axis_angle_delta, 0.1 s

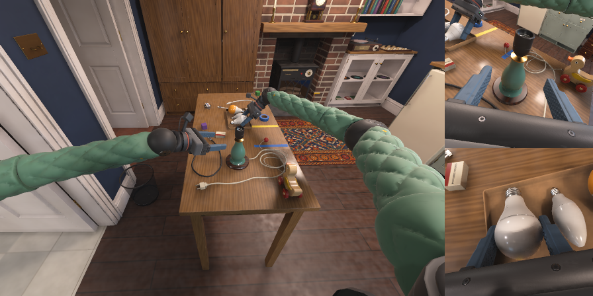R 997 -335 28, 11 66 -74, 99 -16 1, 58. L 667 -120 168, 29 -89 -34, -95 -31 0, 77. Camera 147 -21 580, 74 -17 -65, -22 -97 0

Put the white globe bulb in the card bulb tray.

right position: -0.1 0.0 -0.1; rotation: 0.71 0.70 0.03 0.1; gripper: 7.2
left position: 0.0 0.0 0.0
